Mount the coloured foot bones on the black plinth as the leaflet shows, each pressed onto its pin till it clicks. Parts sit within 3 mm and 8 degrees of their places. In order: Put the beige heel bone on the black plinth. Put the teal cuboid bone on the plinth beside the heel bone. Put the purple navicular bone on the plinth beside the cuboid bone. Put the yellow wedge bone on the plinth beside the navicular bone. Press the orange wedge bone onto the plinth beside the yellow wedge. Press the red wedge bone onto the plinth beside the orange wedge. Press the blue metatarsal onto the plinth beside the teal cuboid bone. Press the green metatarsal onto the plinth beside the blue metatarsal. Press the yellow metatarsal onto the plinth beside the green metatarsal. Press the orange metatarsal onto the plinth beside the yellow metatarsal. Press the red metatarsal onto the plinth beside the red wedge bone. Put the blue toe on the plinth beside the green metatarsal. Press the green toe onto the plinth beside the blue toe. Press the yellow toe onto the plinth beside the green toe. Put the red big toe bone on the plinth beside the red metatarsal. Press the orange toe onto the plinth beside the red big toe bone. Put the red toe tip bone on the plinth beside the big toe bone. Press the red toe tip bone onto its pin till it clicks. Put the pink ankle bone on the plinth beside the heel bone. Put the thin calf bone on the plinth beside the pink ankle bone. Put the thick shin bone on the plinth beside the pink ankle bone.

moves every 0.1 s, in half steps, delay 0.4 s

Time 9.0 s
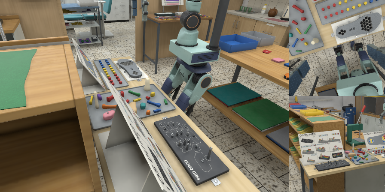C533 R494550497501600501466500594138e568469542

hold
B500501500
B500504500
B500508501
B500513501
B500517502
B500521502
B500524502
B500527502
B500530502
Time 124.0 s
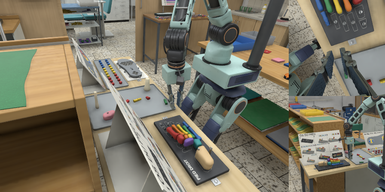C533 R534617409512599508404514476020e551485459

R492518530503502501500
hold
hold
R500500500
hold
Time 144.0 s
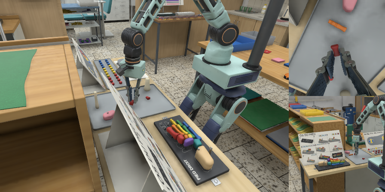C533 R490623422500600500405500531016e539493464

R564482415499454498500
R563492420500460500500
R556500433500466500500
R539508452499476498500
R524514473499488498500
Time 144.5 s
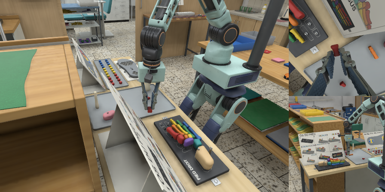C533 R508616400500600501401500485016e544491456

R510512490
R503504498498498501500
R500500500
hold
hold
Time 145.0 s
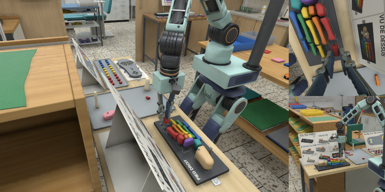C533 R520617384501600501409501459016e545493448

hold
R500512500
R500522500500498500500
R500524500
R498520501
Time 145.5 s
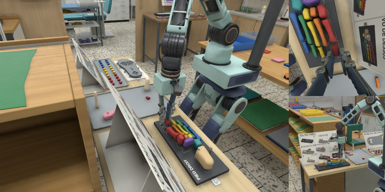C533 R521617384500600501409500458016e545493448

R500516500
R500514500
R500514500
R500516500
R500518500
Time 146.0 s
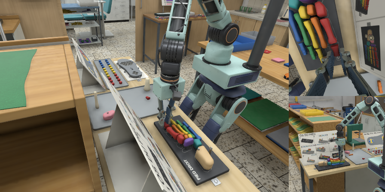C533 R521622384500600501410501457016e543495446

R500524500
R500524500
R500522500
R500510500
R500496500
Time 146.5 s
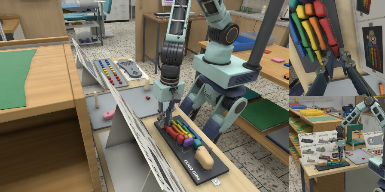C533 R521625384500600500410500457016e543496445

R500494500
hold
hold
R500500500
hold
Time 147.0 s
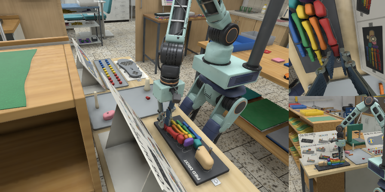C533 R521625384500600500410501457016e543496446

hold
hold
R501500502500500500510
R501500502500500500505
hold
R500500500
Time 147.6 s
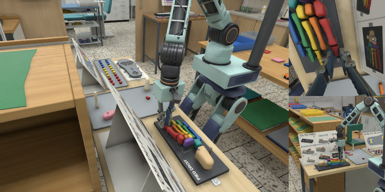C533 R521624384500600501410501457016e543496445

R498492501
R495470503
R483452514
R457450541
R434464566500500500503
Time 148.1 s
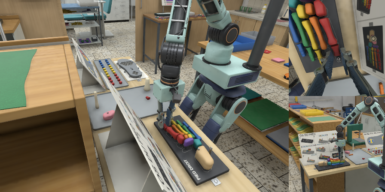C533 R521624384500600501410501457022e543496445

R419482579500498500500
R412500576
R402514558502498499500
R398524543502498499500
R403532528500498500500
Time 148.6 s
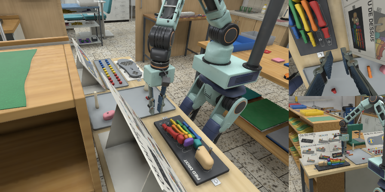C533 R510614394500600500410500457025e544491454

R419534519
R451532507
R476524502
R493512500
hold
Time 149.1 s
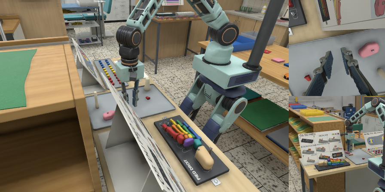C533 R484619407501600500411501455025e533500462

hold
hold
R500500500
hold
R500512500
